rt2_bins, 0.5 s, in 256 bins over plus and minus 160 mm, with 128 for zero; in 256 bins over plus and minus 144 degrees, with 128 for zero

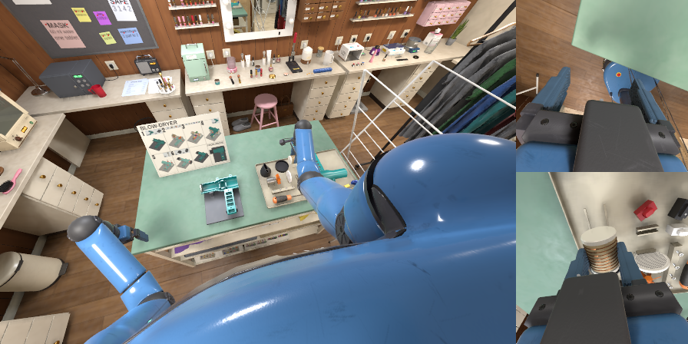R 567 -483 84, 0 -1 -100, -98 20 0, 46. L 441 370 121, 0 0 -100, 1 -100 0, 94. Base. Camera 95 -31 860, 50 -23 -83, -42 -91 0

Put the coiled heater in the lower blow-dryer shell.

0 136 227 146 128 128 128 155 128 128 128 128 128 128 0 128 128 128
